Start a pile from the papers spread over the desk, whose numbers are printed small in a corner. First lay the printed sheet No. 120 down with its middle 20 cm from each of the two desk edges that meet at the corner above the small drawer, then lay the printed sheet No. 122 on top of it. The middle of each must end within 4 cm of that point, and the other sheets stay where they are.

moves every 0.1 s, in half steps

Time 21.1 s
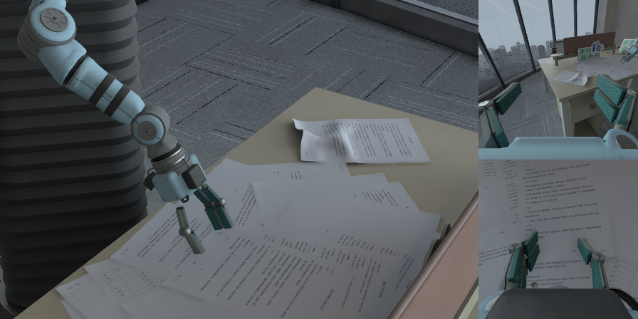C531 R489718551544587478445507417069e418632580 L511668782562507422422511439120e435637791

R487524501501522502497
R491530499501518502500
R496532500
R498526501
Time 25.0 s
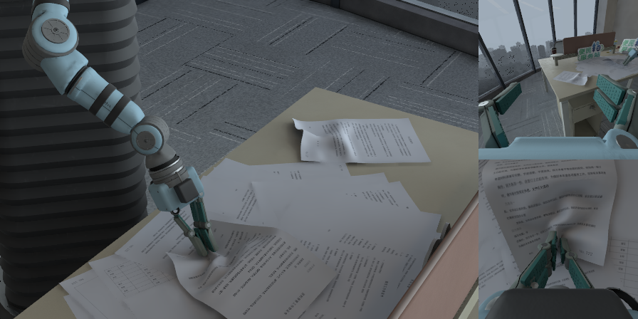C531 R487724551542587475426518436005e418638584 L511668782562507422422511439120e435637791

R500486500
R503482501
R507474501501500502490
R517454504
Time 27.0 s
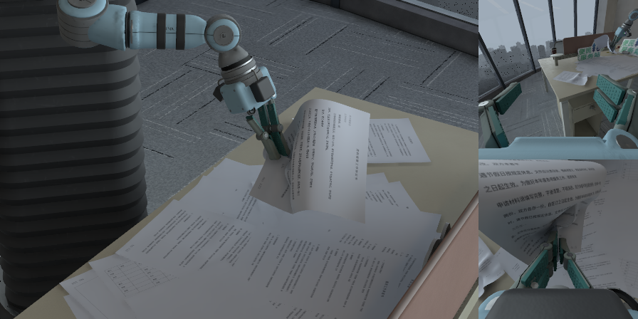C531 R519680564542588479434514426001e435623579 L511668782562507422422511439120e435637791

hold
hold
hold
hold
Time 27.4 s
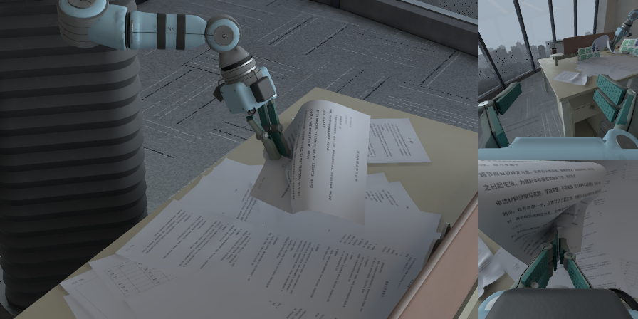C531 R519680564542588479434514426001e435623579 L511668782562507422422511439120e435637791

hold
hold
hold
R504500509498498501500
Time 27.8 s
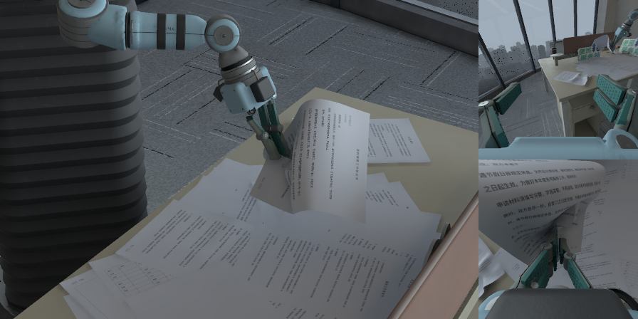C531 R519680564542588479434513426001e435623579 L511668782562507422422511439120e435637791

R509502522498496501500
R518504545498494501500
R524506566496492501500
R531506582494490500500
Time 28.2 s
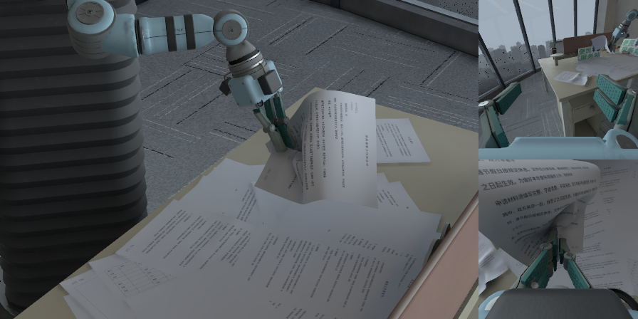C531 R523681574542588479438511423001e438630584 L511668782562507422422511438120e435637791

R538506595494488500500
R541508602494486502500
R539510603494486502500
R535514604494488502500
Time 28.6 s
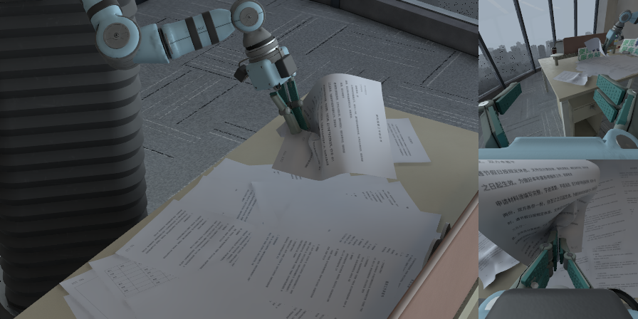C531 R531683596542588479445506417001e447644599 L511668782562507422422511438120e435637791

R533514603494488500500
R530516602494488500500
R529518605494488500500
R526522604494488500500
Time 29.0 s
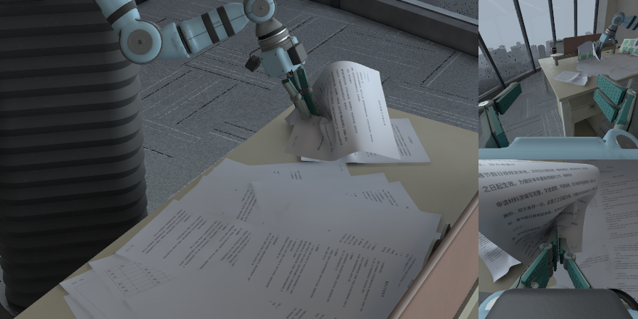C531 R538686617543588478452502412001e455652620 L511668782562507422422511438120e435637791

R524524602496488500500
R522526603496488501500
R519528602496488501500
R519532600497488499500
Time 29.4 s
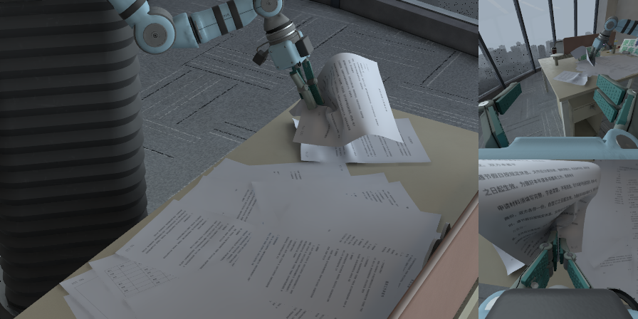C531 R542692639543588479460498409001e459654640 L511668782562507422422511438120e435637791

R515536595497490499500
R509542582497492499500
R504550569
R499554550
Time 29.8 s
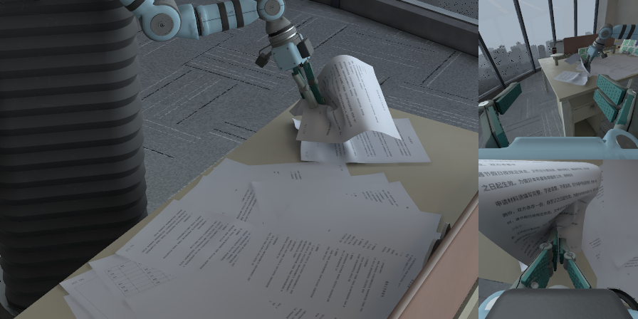C531 R545701655544587478463496407001e460652654 L511668782562507422422511438120e435637791

R496558538
R494558533502498499500
R493554531
R494542522
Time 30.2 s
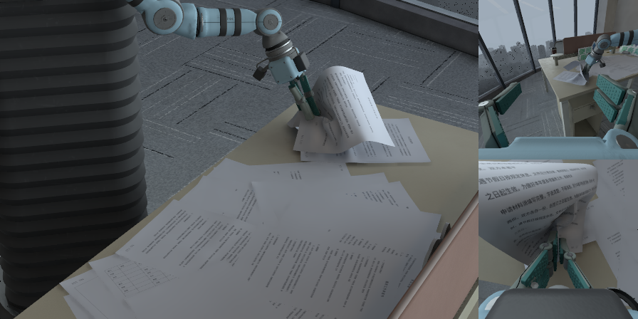C531 R544713663545587479464496407001e461650659 L511668782562507422422511438120e435637791

R495528515
R498516505
hold
hold
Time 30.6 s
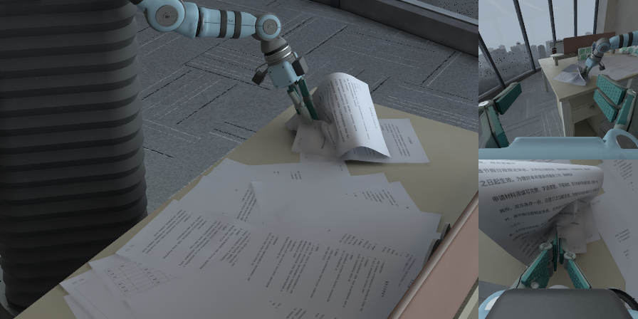C531 R543715664545587480464496407001e462649660 L511668782562507422422511439120e435637791

hold
hold
hold
hold
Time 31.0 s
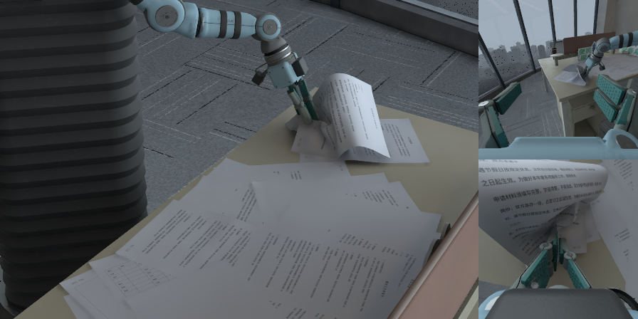C531 R543715664545587480464496407001e462649660 L511668782562507422422511439120e435637791

R499500498
hold
hold
hold
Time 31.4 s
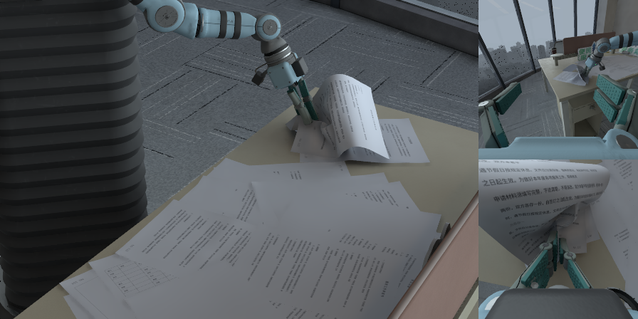C531 R543716664545587480464496407001e462649660 L511668782562507422422511439120e435637791

hold
hold
hold
hold
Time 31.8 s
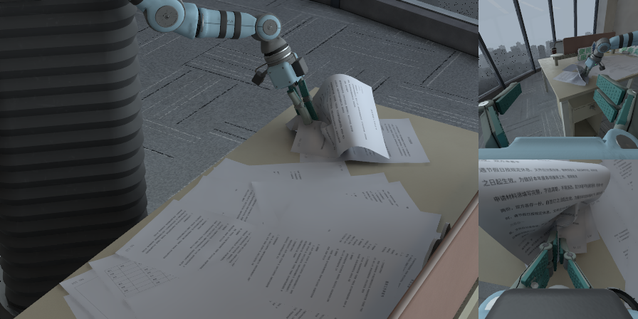C531 R543716664545587479464496407001e462649660 L511668782562507422422511439120e435637791

hold
hold
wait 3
R504508505
R506518509
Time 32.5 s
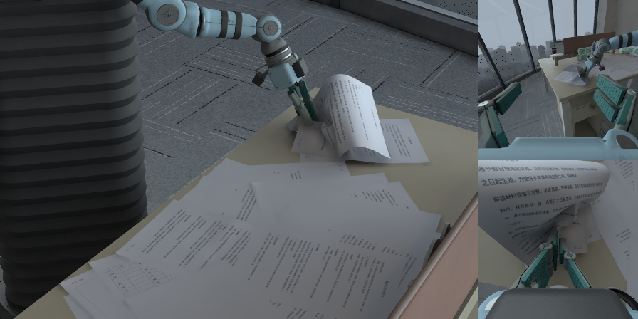C531 R544717664545587479464496407001e463648660 L511668782562507422422511439120e435637791

R506524509
R502522506502500499510
R501514502
hold
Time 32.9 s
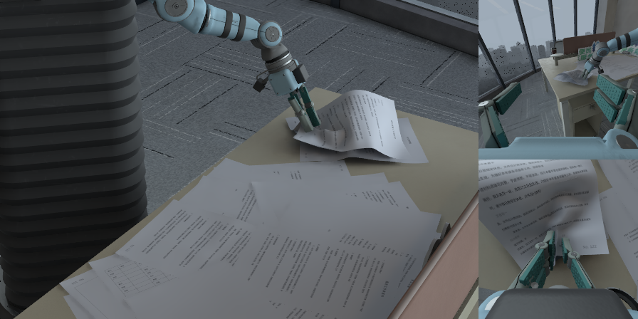C531 R544721665545587479464497407012e467644661 L511668782562507422422511438120e435637791

hold
R500498500500500500516
hold
hold
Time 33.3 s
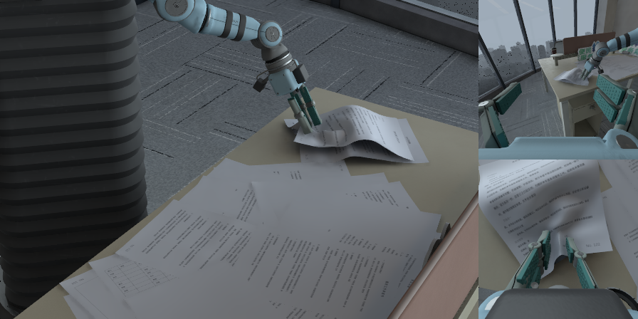C531 R544720665545587479464497407028e467644661 L511668782562507422422511439120e435637791

hold
R498500501500500500512
R498498501
R496492501500500500507
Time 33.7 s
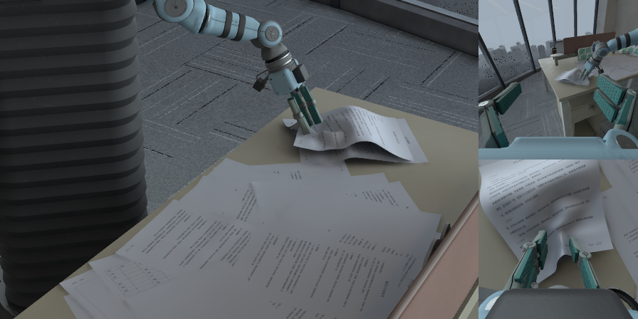C531 R544720665545587479464497407040e466644661 L511668782562507422422511439120e435637791

R493486503
R489478504500500500504
R485464506
R483450507500500500509
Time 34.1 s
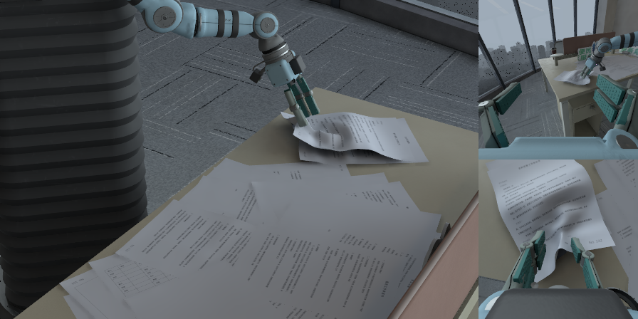C531 R542715666545587480464497407047e460650661 L511668782562507422422511439120e435637791

R483436500500500500500
R481426495502500499532
R470422484510502498500
R457422474515502500540
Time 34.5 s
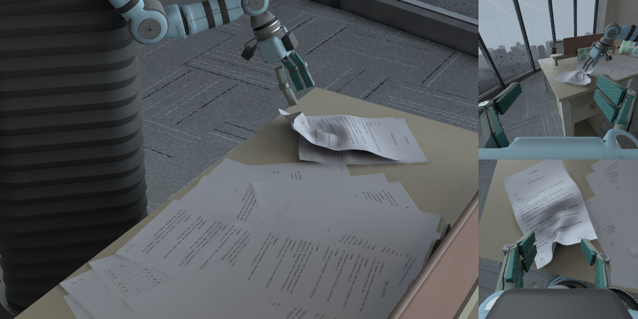C531 R537700666546587484464501407080e453656660 L511668782562507422422511439120e435637791

R451428468517502500531
R454438471515500500521
R468456478512500502500
R480474489
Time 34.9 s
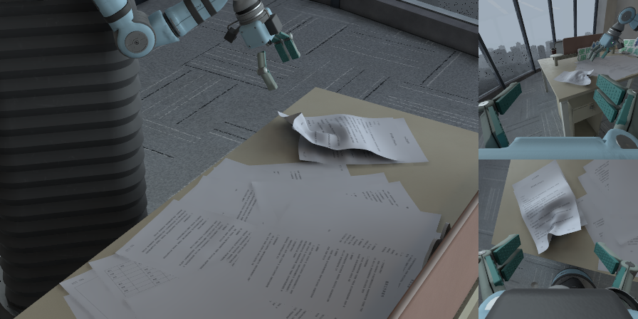C531 R527686660547588495465513407120e447661652 L511668782562507422422511439120e435637791

R491488495503502501500
R497498499501502502500
hold
hold
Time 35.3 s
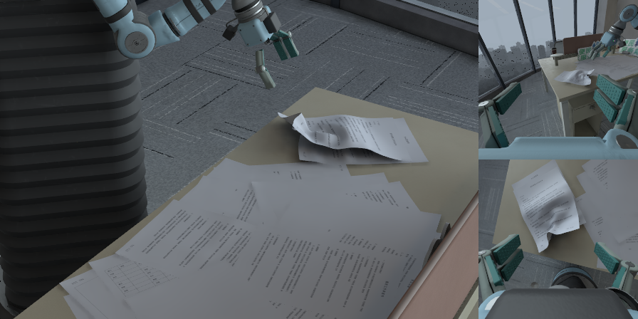C531 R527686660547588495464514408120e447661651 L511668782562507422422511439120e435637791

hold
hold
R506506500500496500496
R514518503497492499485
R525534507495484498500
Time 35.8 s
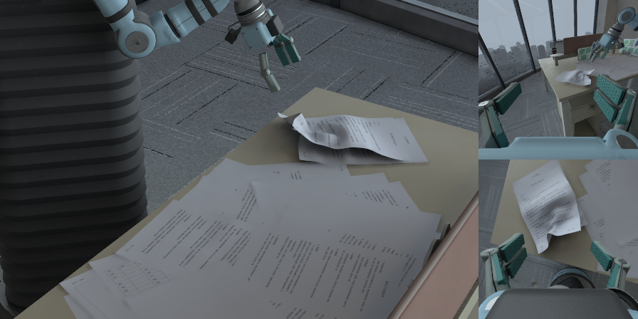C531 R529688660547588496468512406105e447661651 L511668782562507422422511439120e435637791

R533550513494478496479
R543564515494472496500
R547576516491468495486
R538578513494472496500
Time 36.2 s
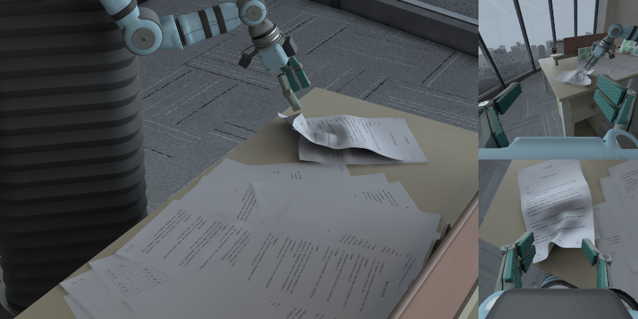C531 R538703663548588500487507401084e451659651 L511668782562507422422511438120e435637791

R523572508498482494500
R510564503500490496500
R500560500
R497556499
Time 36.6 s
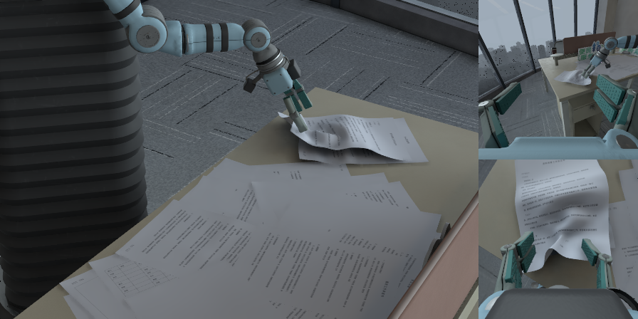C531 R540717664549587503494507400084e453657651 L511668782562507422422511438120e435637791

R497554499
R500546500
R500534500
R498526501
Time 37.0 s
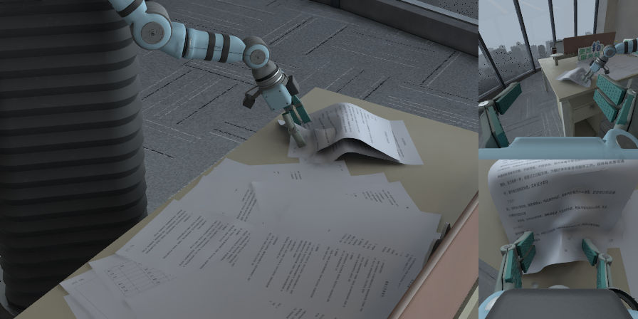C531 R540726664550587503494507400084e456656652 L511668782562507422422511438120e435637791

R497516499
R497512499500500500500
R499512498499500503503
R499514498
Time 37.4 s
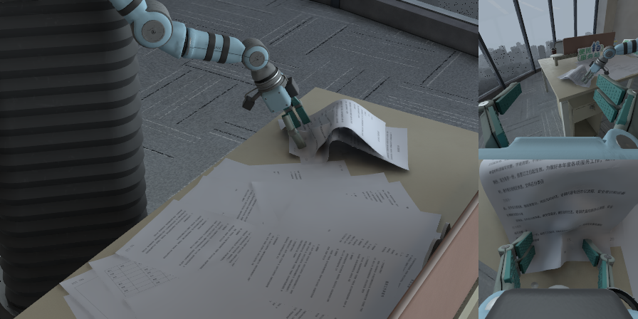C531 R540726664550587502494507400088e456655652 L510667782562507422422511439120e435637791

R502514499498498501510
R502516499
R502514499498496501511
R502514499
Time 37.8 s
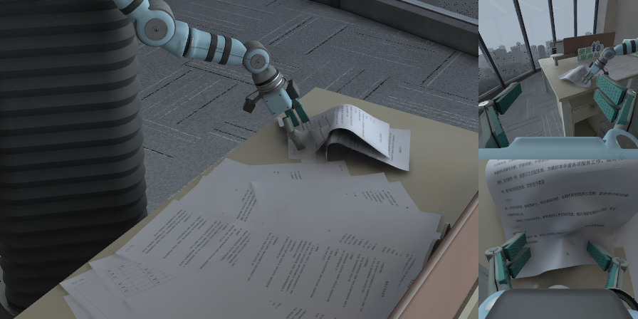C531 R541728664550587503496506400107e458654652 L511668782562507422422511439120e435637791

R504512499498498501506
R502510499
hold
R502496499
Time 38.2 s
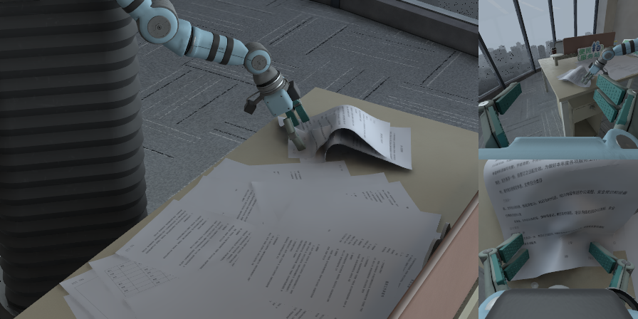C531 R541729664550587502496505400112e459653652 L511668782562507422422511439120e435637791

R502482499
R502458499
R497440499
R490426497
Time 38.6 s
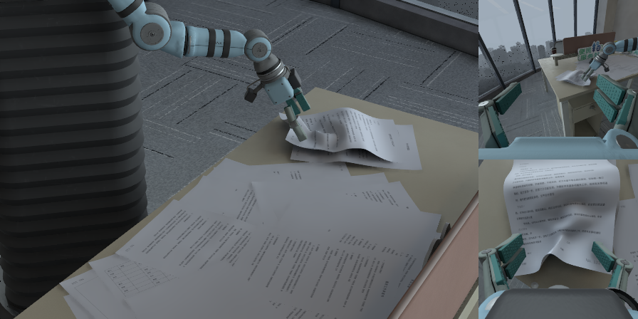C531 R541721664550587502496505400114e455656652 L511668782562507422422511439120e435637791

R483418494499500498504
R471416492
R464418491500500500503
R462422491
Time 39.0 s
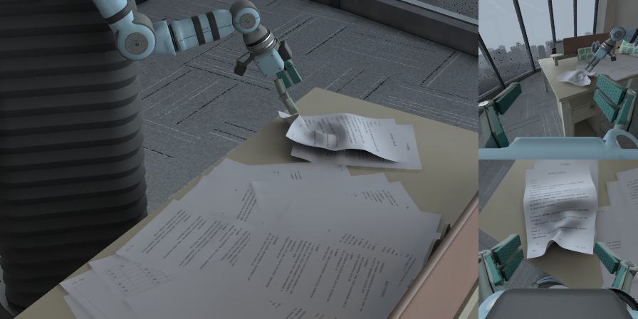C531 R534701663551586503497505400119e447661649 L511668782562507422422511439120e435637791

R465432493499500503500
R474454495
R483472496
R493486499
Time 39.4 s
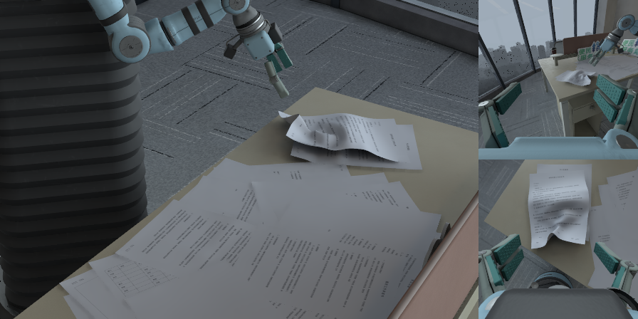C531 R529692662550586503497505400119e444662649 L511668782562507422422511439120e435637791

hold
hold
hold
R499500498
